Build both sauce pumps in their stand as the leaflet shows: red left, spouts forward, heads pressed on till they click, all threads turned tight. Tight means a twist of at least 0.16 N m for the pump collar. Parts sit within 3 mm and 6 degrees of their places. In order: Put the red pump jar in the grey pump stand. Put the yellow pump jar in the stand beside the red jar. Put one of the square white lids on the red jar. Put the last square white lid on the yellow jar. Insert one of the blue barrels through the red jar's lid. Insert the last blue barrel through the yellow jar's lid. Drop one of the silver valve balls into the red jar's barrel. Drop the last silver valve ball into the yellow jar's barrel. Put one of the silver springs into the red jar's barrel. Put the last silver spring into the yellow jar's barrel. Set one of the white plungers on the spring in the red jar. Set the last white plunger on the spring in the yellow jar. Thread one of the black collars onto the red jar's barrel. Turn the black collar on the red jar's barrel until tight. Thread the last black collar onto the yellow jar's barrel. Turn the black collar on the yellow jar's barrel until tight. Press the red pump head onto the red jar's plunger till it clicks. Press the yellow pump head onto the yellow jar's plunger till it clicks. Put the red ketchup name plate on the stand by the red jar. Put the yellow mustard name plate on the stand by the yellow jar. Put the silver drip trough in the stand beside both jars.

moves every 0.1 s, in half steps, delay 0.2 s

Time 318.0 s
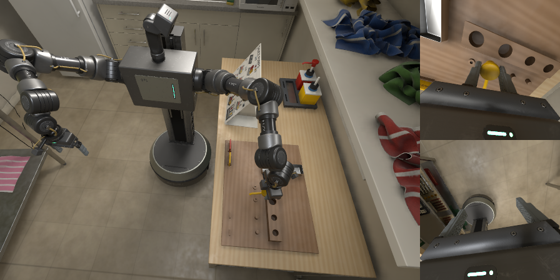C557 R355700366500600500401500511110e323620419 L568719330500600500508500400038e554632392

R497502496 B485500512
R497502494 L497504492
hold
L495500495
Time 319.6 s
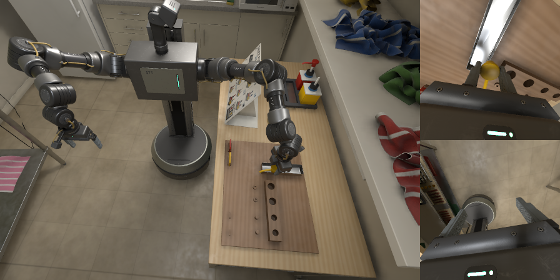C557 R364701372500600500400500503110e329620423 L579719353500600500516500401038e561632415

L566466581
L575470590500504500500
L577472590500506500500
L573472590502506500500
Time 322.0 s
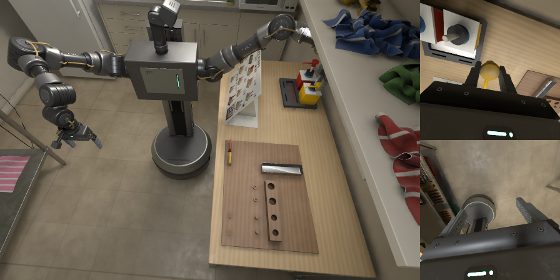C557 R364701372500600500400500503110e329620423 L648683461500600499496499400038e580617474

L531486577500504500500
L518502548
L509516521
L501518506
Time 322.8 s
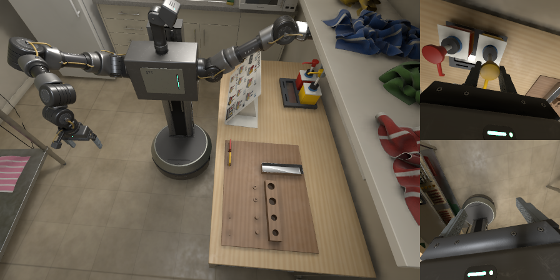C557 R364701372500600500400500503110e329620423 L656682479499600500493500400038e584621477

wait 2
L500500500
L500502500
L500506500502498500500
L498510500
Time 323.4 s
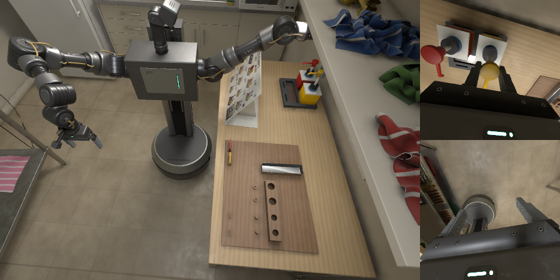C557 R364701372500600500400500503110e329620423 L656683479499600500493500400038e584621477

L498512500
L500512500
L500510500
L500510500
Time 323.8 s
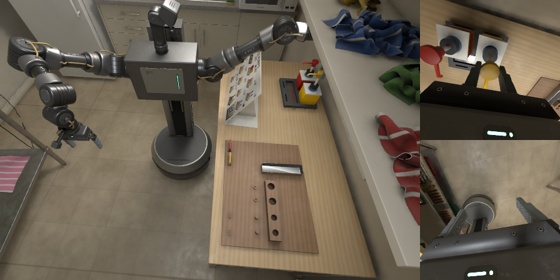C557 R364701372500600500400500503110e329620423 L656685479499600501494501400038e584622477

L500512500
L500514500
L500518500
L500518500
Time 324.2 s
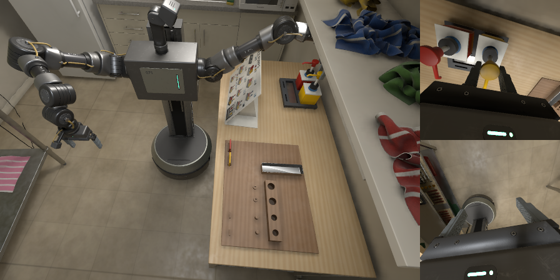C557 R364701372500600500400500503110e329620423 L656686479500600501494501400038e585622478

L500520500
L502524500
L502524498
hold
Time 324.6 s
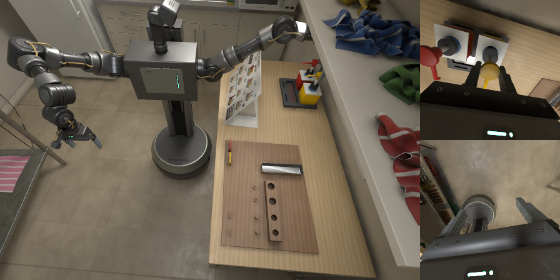C557 R364701372500600500400500503110e329620423 L655687479501600501494501400038e585622479

L502512500
L502508500
L502504500
L502500500
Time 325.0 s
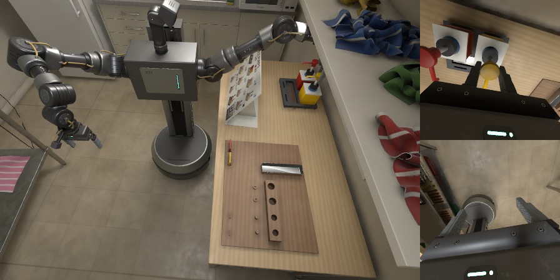C557 R364701372500600500400500503110e329620423 L655688479500600501494501400038e585622479

L500498500
L500498500
hold
hold
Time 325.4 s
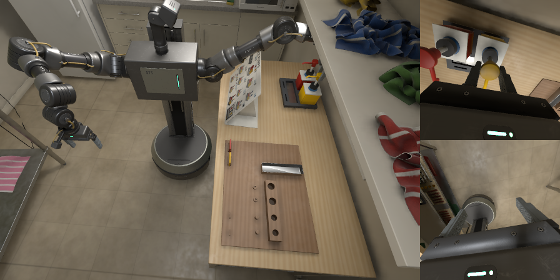C557 R364701372500600500400500503110e329620423 L656688479499600501494501400038e585622479

hold
L500500500500500500512
hold
hold
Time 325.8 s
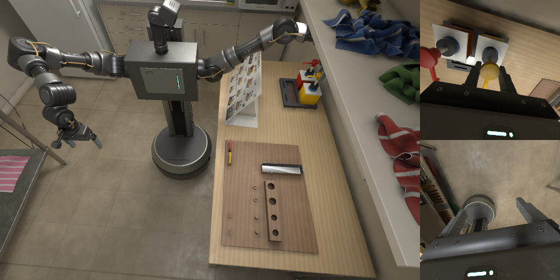C557 R364701372500600500400500503110e329620423 L656688479499600501494501400038e585622479

hold
L500496500
L500488500
L500474500
L498460500
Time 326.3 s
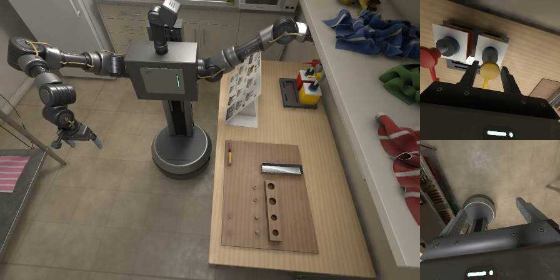C557 R364701372500600500400500503110e329620423 L656688479499600501494501400050e585622478

L495456493500498500474
L491462477500494500500
L482476450498488498500
L468494421498482498500
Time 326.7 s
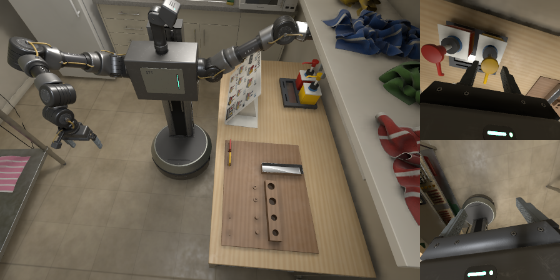C557 R364701372500600500400500503110e329620423 L656681479499600501494501400048e584621476

L456508401500476500500
L447516395500470500500
L443522394500468500500
L440524400500468500500
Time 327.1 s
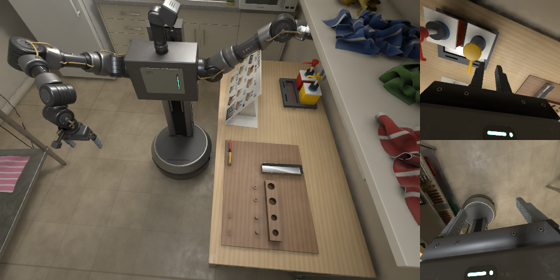C557 R364701372500600500400500503110e329620423 L650679466500600500505500400024e580616472

L434526405500468502500
L429528408498468502500
L425530410498468500500
L421528415498466500500e499498508
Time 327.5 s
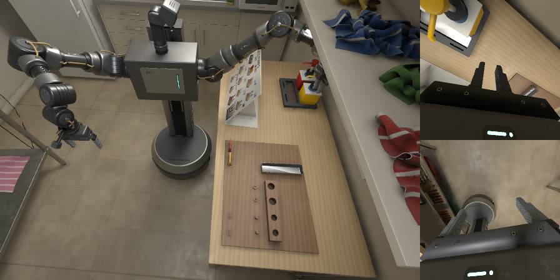C557 R364701372500600500400500503110e329620423 L637685444500600501529501404024e578614473

L418528417498466500500e496494498
L414528420500466502500
L412530422500466502500
L409532426498466502500
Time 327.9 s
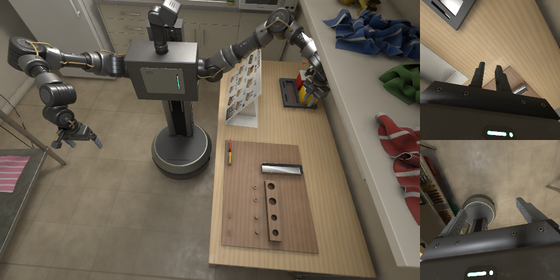C557 R364700372500600500400500503110e329620423 L624690429501600500547500412024e578614474

L407532432498466500500
L402530437498466500500
L398530442500466502500
L395530444498466502500
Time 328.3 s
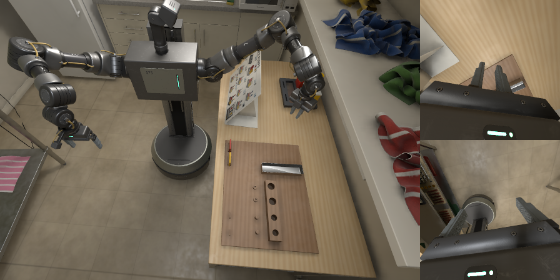C557 R364701372500600500400500503110e329620423 L606695414501600500566500425024e580616471

L395530448498466502500
L392530454498466502500
L391530461500466502500
L387530465500466502500
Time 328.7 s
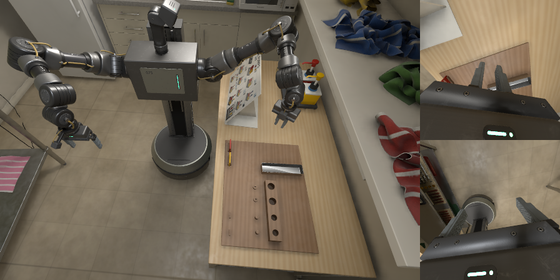C557 R364701372500600500400500503110e329620423 L586701403501600500581499441024e581619465

L386530471500468502500
L384530475500468502500
L385528481500470502500
L381528484500470502500
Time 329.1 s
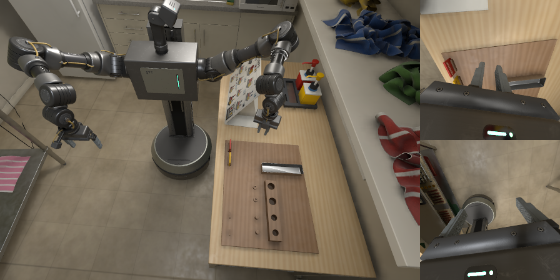C557 R364701372500600500400500503110e329620423 L562707396501600500593499463024e577619452

L388526487500472502500
L398524488500474502500e467500440
L420522491500478502500e482514448
L443520495500484504500e491520459
